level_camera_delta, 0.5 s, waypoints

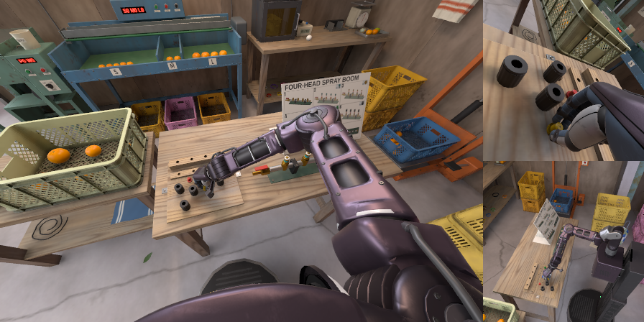R -143 554 306, 0 100 -1, -89 0 45, 6, tips 13 29 105, 20 48 105, 5 47 106, -8 34 55, -18 33 50. Base. Head -9 52. Camera 573, 0 79 61, 100 0 0

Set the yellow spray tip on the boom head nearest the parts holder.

R504462501500500500494t501512496i499494498m499494497r500500496l501500497 B500500500
